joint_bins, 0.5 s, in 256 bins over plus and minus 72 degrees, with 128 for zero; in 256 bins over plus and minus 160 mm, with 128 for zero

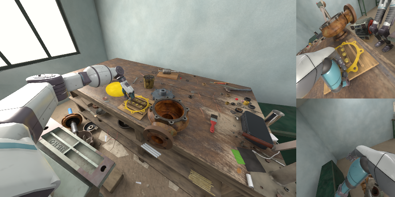R joints 20 124 22 121 -120 93 -10, 671 -525 540, 81 -26 -52, -30 -95 0, 119, tips 21 -14 152, 30 130 154, 6 130 155. L joints 99 65 -81 65 123 -83 -98, 705 556 21, -1 1 -100, 2 100 1, 0, tips 24 -45 133, 27 -68 135, 8 -54 91. Torso joints 425. Base. Head 32 38. Camera 213 46 571, 67 42 -61, 53 -85 0

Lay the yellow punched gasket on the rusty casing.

128 128 128 128 128 128 128 255 128 128 128 128 128 128 128 128 128 130 129 130 130 127 125 131 0 129 127 127 129 130 127 128 127 123 128 128 128 128 128 128
